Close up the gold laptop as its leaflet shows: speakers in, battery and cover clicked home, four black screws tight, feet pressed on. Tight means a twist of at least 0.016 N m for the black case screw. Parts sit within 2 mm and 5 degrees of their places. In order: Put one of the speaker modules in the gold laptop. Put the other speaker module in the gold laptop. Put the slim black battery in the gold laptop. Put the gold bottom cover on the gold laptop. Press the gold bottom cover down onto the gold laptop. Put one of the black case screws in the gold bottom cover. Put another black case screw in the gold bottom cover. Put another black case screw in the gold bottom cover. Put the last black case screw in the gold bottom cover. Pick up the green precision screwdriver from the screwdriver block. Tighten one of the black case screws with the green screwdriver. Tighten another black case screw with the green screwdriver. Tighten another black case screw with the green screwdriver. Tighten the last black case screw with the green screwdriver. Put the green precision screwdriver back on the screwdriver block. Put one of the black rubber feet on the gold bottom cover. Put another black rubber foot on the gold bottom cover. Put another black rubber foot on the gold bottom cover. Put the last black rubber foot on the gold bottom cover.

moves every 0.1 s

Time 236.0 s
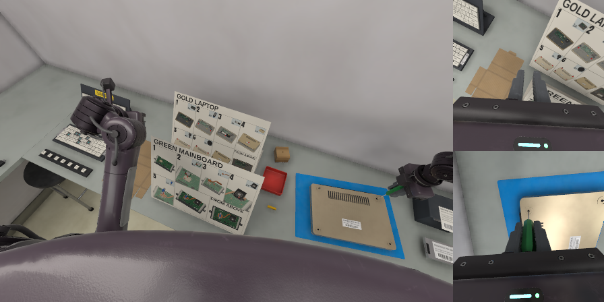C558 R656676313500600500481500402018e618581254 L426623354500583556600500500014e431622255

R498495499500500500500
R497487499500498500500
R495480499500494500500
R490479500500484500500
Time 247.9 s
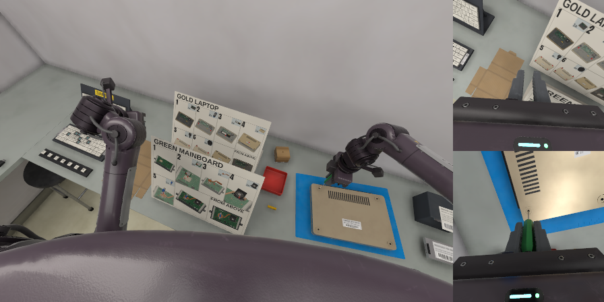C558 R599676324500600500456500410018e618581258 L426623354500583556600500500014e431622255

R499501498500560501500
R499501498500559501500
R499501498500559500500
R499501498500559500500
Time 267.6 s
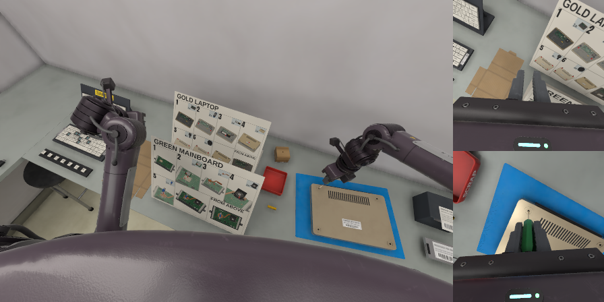C558 R598676325500600500597500524018e619573261 L427623354500583556600500500014e431622255

R500501499500559500500
R500501498500559500500
R500501498500559500500
R500501498500559500500
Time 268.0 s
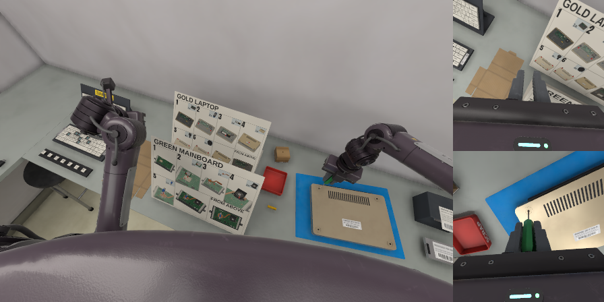C558 R599676325500600500579500439018e619576260 L427623354500583556600500500014e431622255

R499501498500555500500
R499501498500534500500
R499501498500512500500
hold
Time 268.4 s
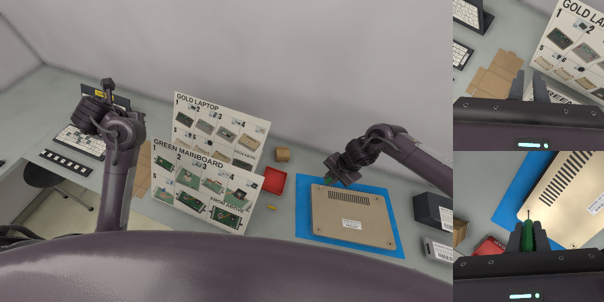C558 R599676325500600500548500412018e618578259 L426623354500583556600500500014e431622255

hold
R499501499500518500500
R500501498500533500500
R500501498500524500500
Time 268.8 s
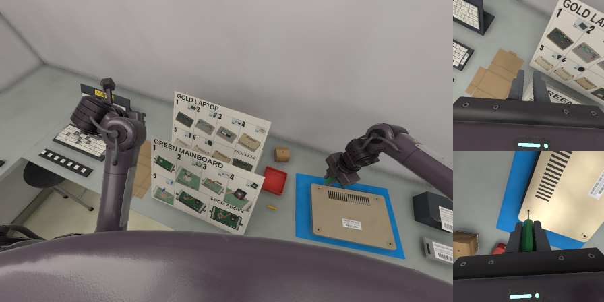C558 R599676325500600500521500402018e618579258 L427623354500583556600500500014e431622255

hold
hold
R499501498500518500500
R499501498500533500500
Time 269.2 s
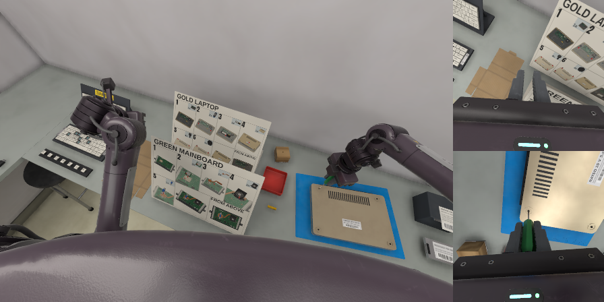C558 R599676324500600500501500400018e618580258 L427623354500583556600500500014e431622255

R499501498499524500500
hold
R500501498500502500500
hold
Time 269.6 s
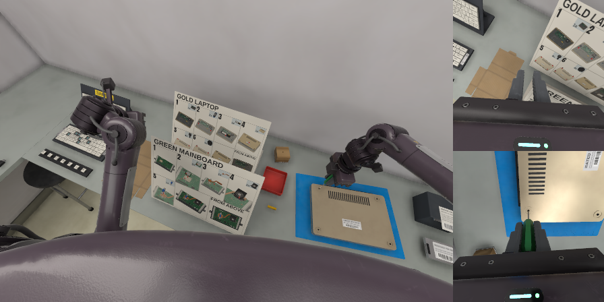C558 R599676324500600500488500401017e618580258 L427623354500583556600500500014e431622255

hold
R500501498500519500500
R500501498499533500500
R500501498499525500500
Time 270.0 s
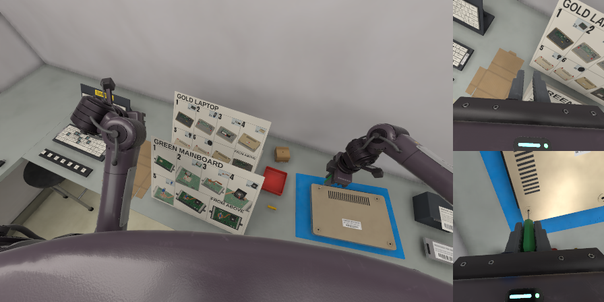C558 R598676325500600500461500408018e617581257 L426623354500583556600500500014e431622255

hold
hold
hold
R500500498500497500500
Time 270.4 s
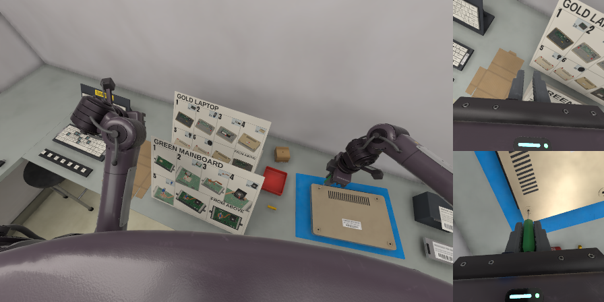C558 R599676324500600500459500409018e617582257 L426623354500583556600500500014e431622255

R500500498500493500500
R500500498500494499500
hold
hold
R500498499
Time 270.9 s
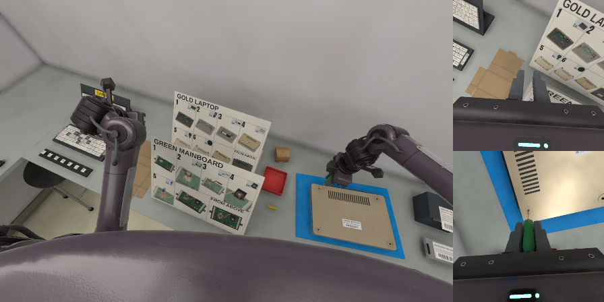C558 R599676324500600501466500406018e618581257 L427623353500583556600500500014e431622255

R500495499499500500500
R499487499499497500500
R497480501500493500500
R493479506500482500500
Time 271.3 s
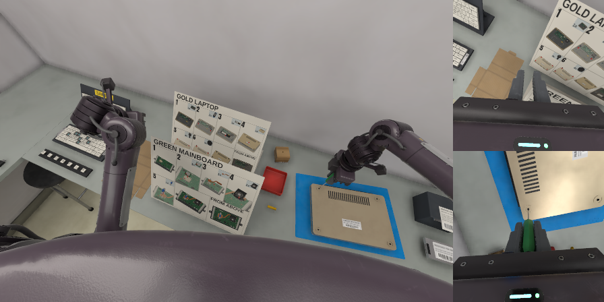C558 R598671324500600500470500404018e618580257 L426623353500583556600500500014e431622255

R490481511500471500500e498490516
R487488514500467500500e496488521
R485493517500467500500e493491522
R484496518500466500500e490494524
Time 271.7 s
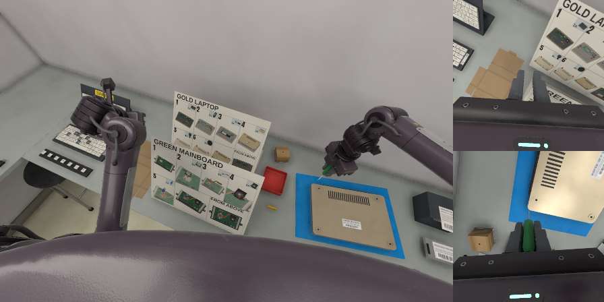C558 R593666331500600500518500402018e617575265 L426623354500583556600500500014e431622255

R485497518501466500500
R485497518501466499500
R484497517500467499500
R484497518500467500500
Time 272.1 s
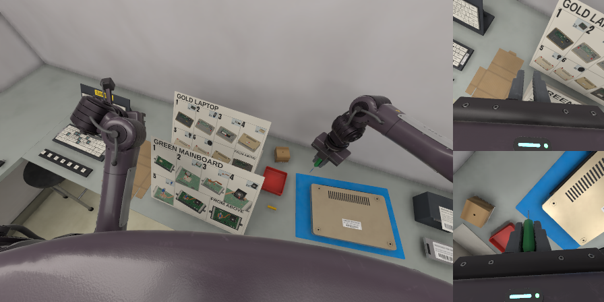C558 R587665339500600500565499424018e611574274 L426623353500583556600500500014e431622254

R485497518500466500500
R485497518501466500500
R484497518501466500500
R484497517500467500500
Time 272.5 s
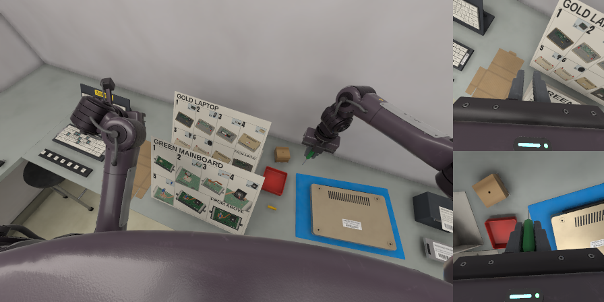C558 R580664348500600500594500467018e605573282 L426623353500583556600500500014e431622254

R484497518500467500500
R485497518500466500500
R485497518500466500500
R484497518501466500500
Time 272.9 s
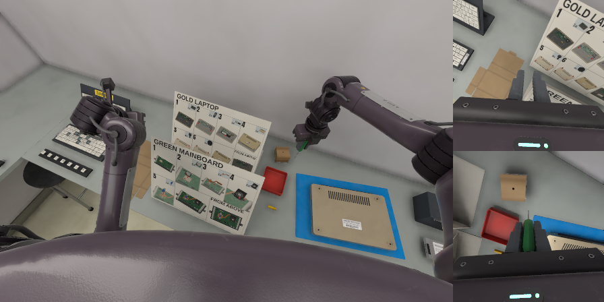C558 R574663356500600500598500518018e596571291 L427623353500583556600500500014e431622254

R484497518501467500500
R486497516500470500500
R488497514500473500500
R491498510501479500500
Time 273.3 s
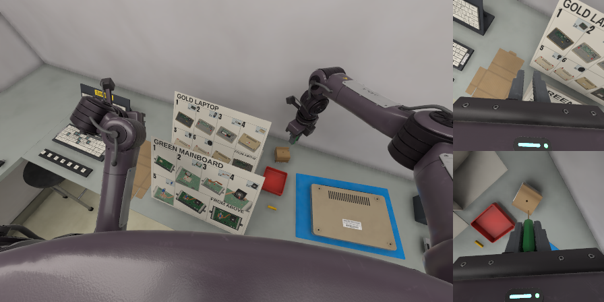C558 R567663364500600500579500561018e586568297 L427623353500583556600500500014e431622254

R494498506501486500500
R498499501500493500500
hold
R500499498
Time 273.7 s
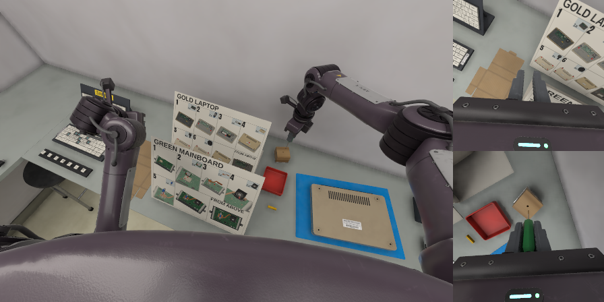C558 R566663366500600500570500571018e583568299 L427623353500583556600500500014e431622254

hold
hold
R499503498
R498508498
R498511498
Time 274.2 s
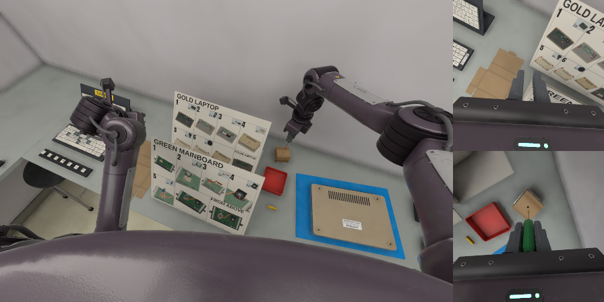C558 R565664367500600500570500571018e582569299 L427623353500583556600500500014e431622254

R498511499
R498508499
R499504498
R500501498
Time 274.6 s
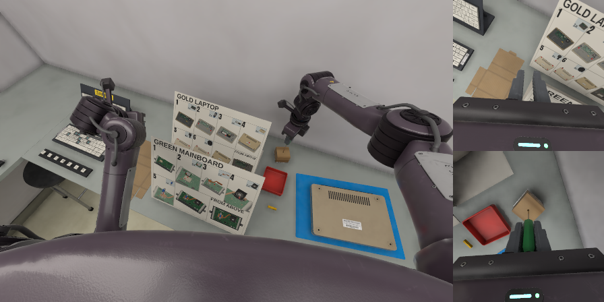C558 R565668367500600500570500571018e579571300 L427623353500583556600500500014e431622254

R500500498
hold
hold
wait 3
R501499497
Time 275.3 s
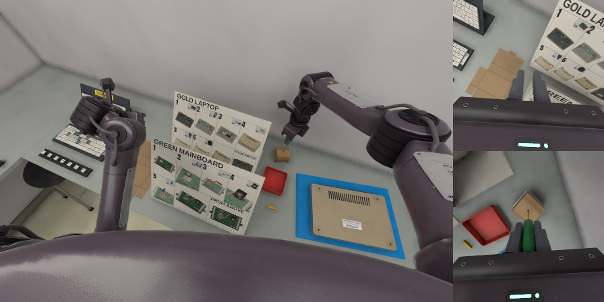C558 R565669367500600500570500571018e579571300 L427623353500583556600500500014e431622254

hold
hold
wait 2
R499500498
hold
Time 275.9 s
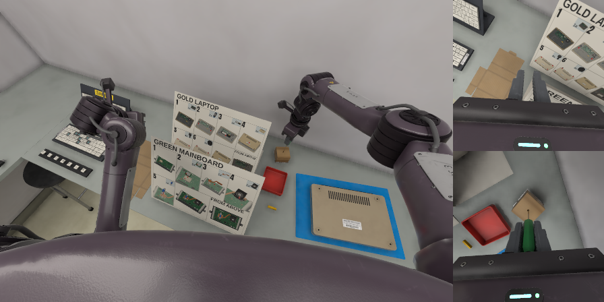C558 R565669367500600500571500571018e579571300 L427623353500583556600500500014e431622254

R499500497
R500500497
R501500497
R501500498
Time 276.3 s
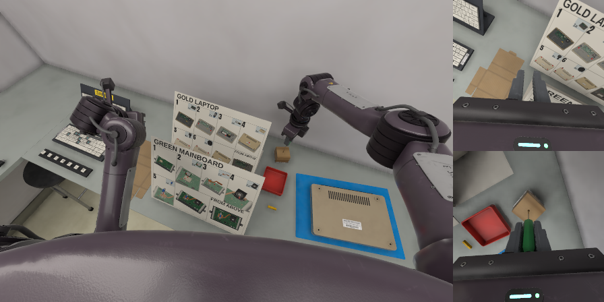C558 R565670367500600500571500571018e579571300 L427623353500583556600500500014e431622254

R500500499
R499501498
R500502497
hold
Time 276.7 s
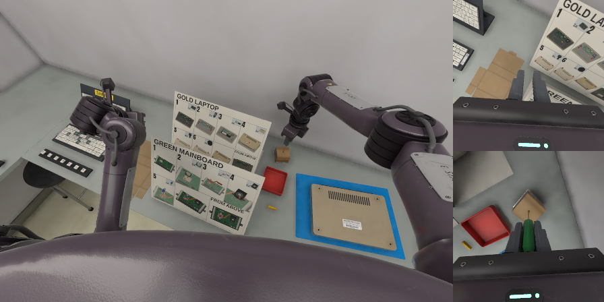C558 R565671367500600500570500571018e579572300 L427623353500583556600500500014e431622254

hold
hold
R500506498
R500513498
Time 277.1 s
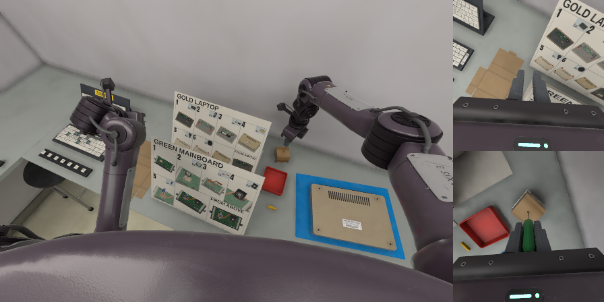C558 R565673367500600500571500571018e577572300 L427623353500583556600500500014e431622254

R499517498
R500516498
R500512497
R500507498
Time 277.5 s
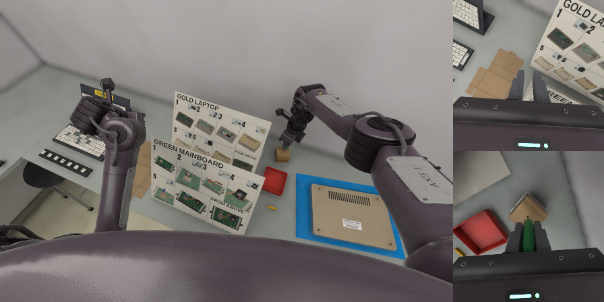C558 R565680367500600500570500571018e570576300 L427623353500583556600500500014e431622254

hold
hold
hold
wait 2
R500498496
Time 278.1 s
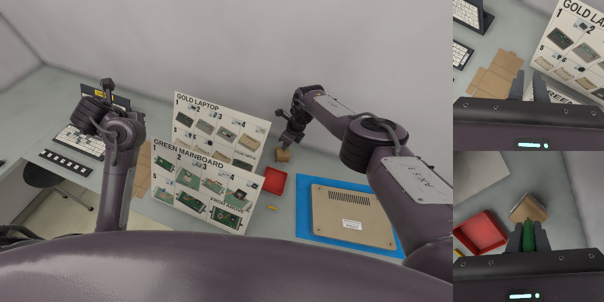C558 R565680367500600500570500571018e568577301 L427623353500583556600500500014e431622254

hold
hold
hold
R500499496500500500522
hold
